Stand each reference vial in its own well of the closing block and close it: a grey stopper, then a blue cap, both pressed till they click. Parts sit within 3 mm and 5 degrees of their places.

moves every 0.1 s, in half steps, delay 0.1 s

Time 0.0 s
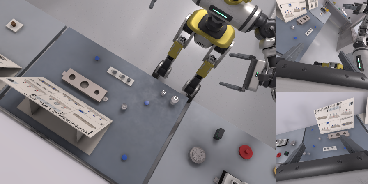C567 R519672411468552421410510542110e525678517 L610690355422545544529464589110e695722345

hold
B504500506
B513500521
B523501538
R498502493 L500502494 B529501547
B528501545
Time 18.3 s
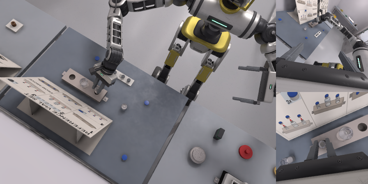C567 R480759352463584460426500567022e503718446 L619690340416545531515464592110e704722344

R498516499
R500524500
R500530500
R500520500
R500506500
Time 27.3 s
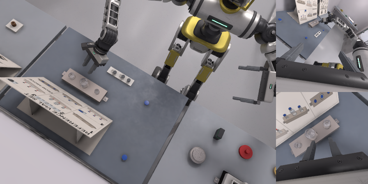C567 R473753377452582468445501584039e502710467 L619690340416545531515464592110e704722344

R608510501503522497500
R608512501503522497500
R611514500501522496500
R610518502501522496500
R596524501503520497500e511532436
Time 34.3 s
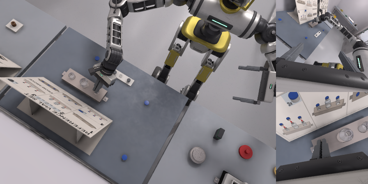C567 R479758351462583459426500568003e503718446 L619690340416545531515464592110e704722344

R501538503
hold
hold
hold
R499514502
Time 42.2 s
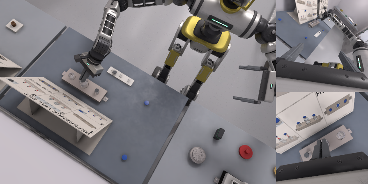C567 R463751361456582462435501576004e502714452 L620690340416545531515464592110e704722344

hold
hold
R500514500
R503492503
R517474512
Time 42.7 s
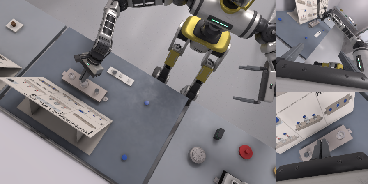C567 R463751362458583464435500576004e502714452 L619690340416545531515464592110e704722344

R537462526501498498500e494476528
R564480540500496500500
R585508548500494500535
R592528551500494500500
R592534551500496500500
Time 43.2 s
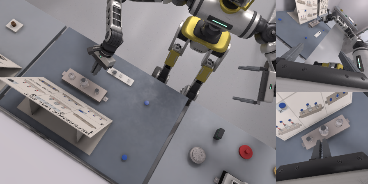C567 R484750373459583462432500573039e501710465 L619690340416545531515464592110e704722344

R592542551501496498500
R587546549501494498500
R567548537
R545546523500496500500
R522530510
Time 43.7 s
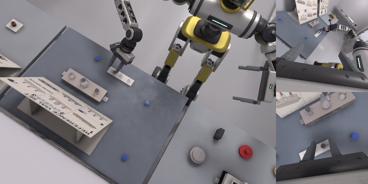C567 R502761383460583460429500571039e503709474 L619690340416545531515464592110e704722344

hold
R502502501
hold
R498502499501500498494
R493516495
R491528490500500500492
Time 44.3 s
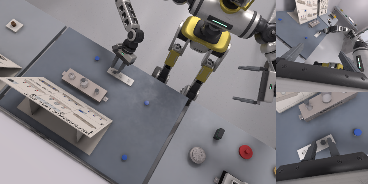C567 R501763383461583460429500571033e503709474 L619690340416545531515464592110e704722344

R494532494
R496526499
R500516500
hold
hold
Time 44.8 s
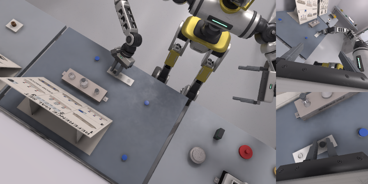C567 R500769382461583460429500571026e503712472 L619690340416545531515464592110e704722344

R500500500500500500494
hold
R500500500500500500494
hold
hold
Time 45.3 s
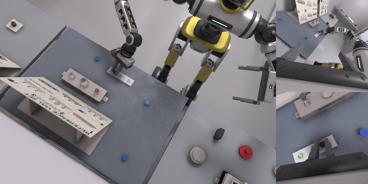C567 R500769382461583460429500571017e503712472 L619690340416545531515464592110e704722344

hold
R490476498500502500500
R475454497500506500500
R447448494500508500500
R421454488500510500500
R407462487500512500500
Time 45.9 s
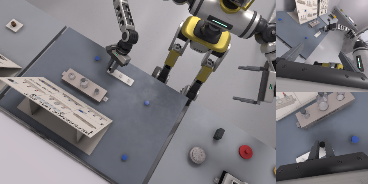C567 R490759381459583463433500575017e502709472 L619690340416545531515464592110e704722344

R403468486499512502500
R403470486499510502500
R403474486500510500500
R400478487500512500500e495502462
R405486487499510502500e495502460
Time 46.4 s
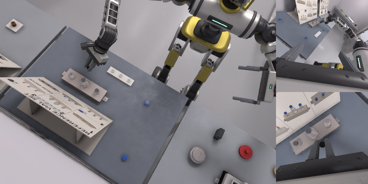C567 R463751377455583468442500581017e501710465 L619690340416545531515464592110e704722344

R433498491499506502500
R467508497499504502500
R488506498
hold
hold
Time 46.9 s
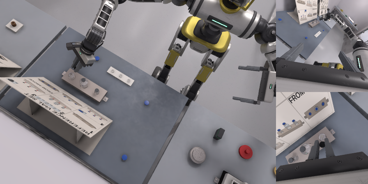C567 R453752376453583469444500583017e501711461 L619690340416545531515464592110e704722344

hold
R479504486
R461508473
R467512475
R483514489
R494516498
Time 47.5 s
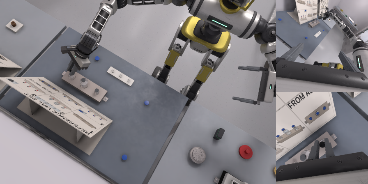C567 R447754371454583469444500583017e501713454 L619690340416545531515464592110e704722344

R500518500
R500514500
hold
hold
hold
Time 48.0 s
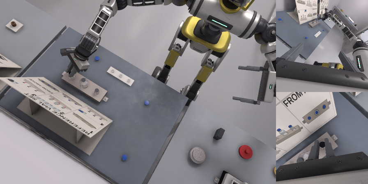C567 R447757371453583469444500583018e501714454 L619690340416545531515464592110e704722344

R500500500500500500510
R500500500500500500508
hold
hold
R500498500
R500490500
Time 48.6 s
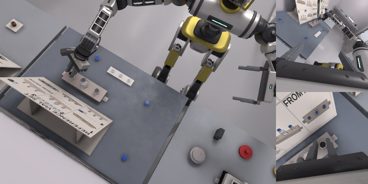C567 R447757371453583469444500583026e501714454 L619690340416545531515464592110e704722344

R500482500
R500486500
R500494500
hold
hold
R500500500500500500481
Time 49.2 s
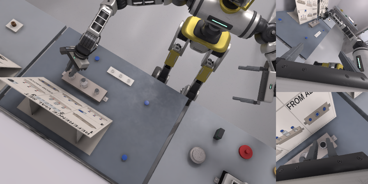C567 R447754371453583469444500583026e501713454 L619690340416545531515464592110e704722344

hold
hold
hold
R500504500
R500512500
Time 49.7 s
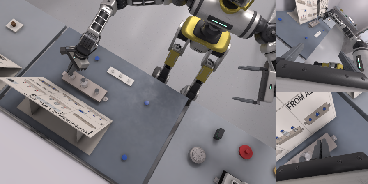C567 R447754371453583469444500583004e501713454 L619690340416545531515464592110e704722344

R500520500
R500524500
R502528501
R502536501
R501538503
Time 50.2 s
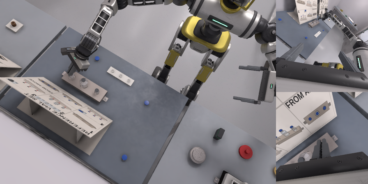C567 R447756371452581467445501583004e501714455 L620690340416545531515464592110e704722344

hold
hold
R500514500
R503492503
R516474514503502497500
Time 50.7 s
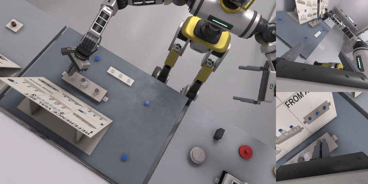C567 R447756371453583469444500583004e501713455 L619690340416545531515464592110e704722344

R534460529501504498500
R554476551500504500500
R566502571500504500540
R571520579500506500540
R571528579500506500540
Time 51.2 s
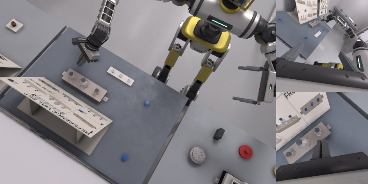C567 R463753388451582471449500586044e502707473 L619690340416545531515464592110e704722344

R569536578501506498511
R564542574501506498500
R552546557
R535544538500504500500
R518528519
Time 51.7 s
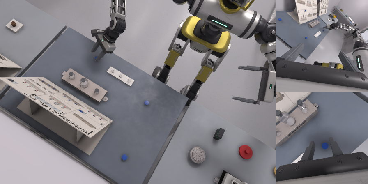C567 R477763403450582473452500588045e507698487 L619690340416545531515464592110e704722344

hold
hold
hold
R493516495501500498494
R488530493500500500487
R491536495
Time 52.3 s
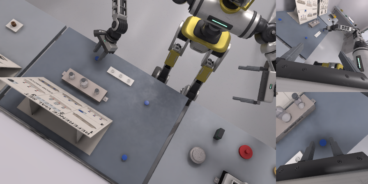C567 R476766403450583473453500588031e506699486 L619690340416545531515464592110e704722344

R496530499500500500500
R500518500
hold
R500500500
R500500500500500500487
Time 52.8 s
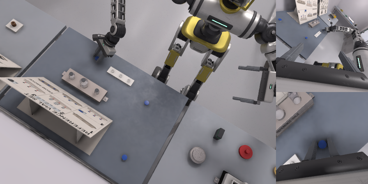C567 R476772403450582473453500588032e506701485 L619690340416545531515464592110e704722344

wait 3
R500500500500500500494
hold
hold
R494474494500498500490
R485450482500496500500
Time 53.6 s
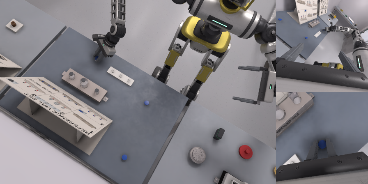C567 R475768402450582473452500588024e506700485 L619690340416545531515464592110e704722344

R468442461500496500500
R452444440500494500500
R441448428500494500500
R439452427500494500500e483532430
R438460424499494502500e486526422
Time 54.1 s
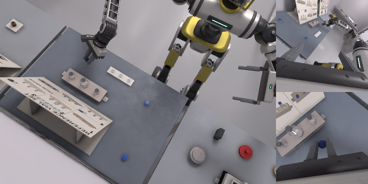C567 R462755387452583471448500585024e502707474 L619690340416545531515464592110e704722344

R439466427499494502500
R457486448
R477500475499498502500
R490504492
hold
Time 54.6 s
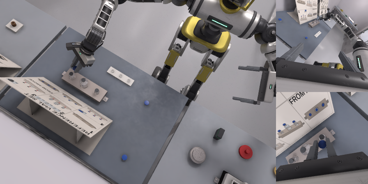C567 R452751375453582469445500583024e501711461 L619690340416545531515464592110e704722344

R500502500
hold
R499502497
R483506488
R470510478
R475512480
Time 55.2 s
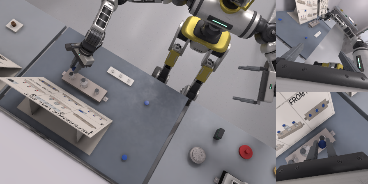C567 R449753373453583469445500583024e501712457 L619690340416545531515464592110e704722344

R486512491
R494508498
hold
hold
hold
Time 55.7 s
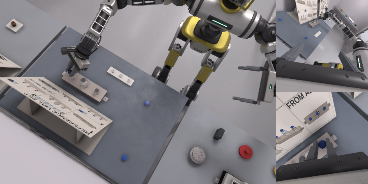C567 R447754371453582469445500583024e501713455 L619690340416545531515464592110e704722344

R500502500
R500508500
R500514500
R500518500
R500522500
R502524501
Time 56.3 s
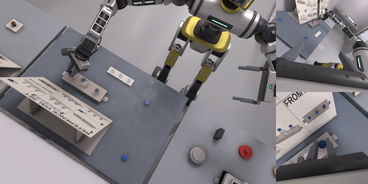C567 R447757371452582469445500583024e501714455 L619690340416545531515464592110e704722344

R501526503
hold
hold
R500512500
R500502500503500497513
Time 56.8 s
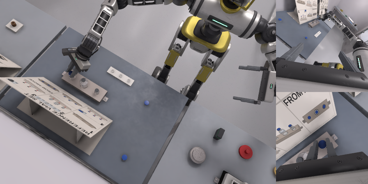C567 R447757372452582468445500583024e501714455 L619690340416545531515464592110e704722344

R500498500
hold
hold
R502496501
R516480508500494500500
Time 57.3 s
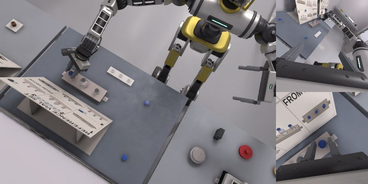C567 R447757372453582469445500583037e501714455 L619690340416545531515464592110e704722344

R535460515498488499500
R560454509500484500500
R582460498500482500508
R596480482501480498500
R601502469501480498500
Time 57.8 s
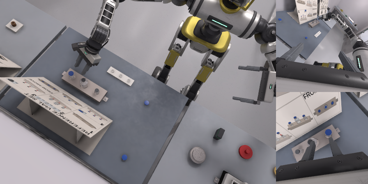C567 R465747372458582462433500574045e501710463 L619690340416545531515464592110e704722344

R603514463500480500500
R603518463500480500500
R603516463501478498500
R600516464501478498500e501512473
R600516464500480500500e502512465
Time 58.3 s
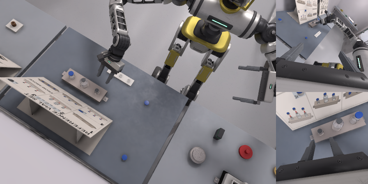C567 R493751362466582455420500560045e501713458 L619690340416545531515464592110e704722344

R603516463500480500500
R603516463500480500500
R600518464500480500500
R600518464501478498500
R602518465501478498500
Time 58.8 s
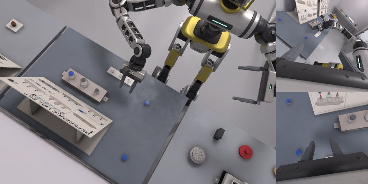C567 R521756351476582449410500543045e504720444 L619690340416545531515464592110e704722344

R600522464500480500500
R595524466500480500500
R575530474500482500500
R551534482500488500500e515516476
R526524492500494500500
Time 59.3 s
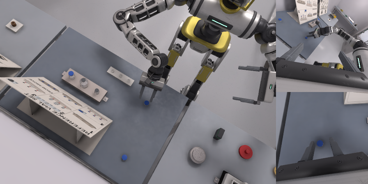C567 R543763344484583446404500528045e510726432 L619690340416545531515464592110e704722344

R507508498
hold
hold
R498514493498498499494
R496530488498498499487
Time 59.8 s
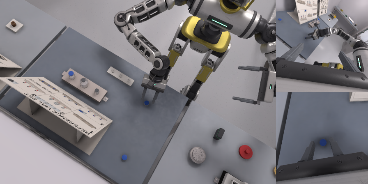C567 R544765343485582445404500526039e510727431 L619690340416545531515464592110e704722344

R497534490
R499530496
R500518500
hold
hold
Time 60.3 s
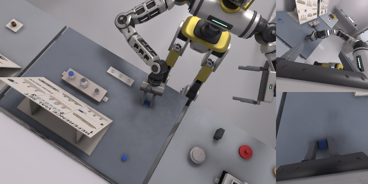C567 R544771342485582445403500526032e511730432 L619690340416545531515464592110e704722344

R500500500502500501487
hold
R500500500
hold
R500500500498500499494
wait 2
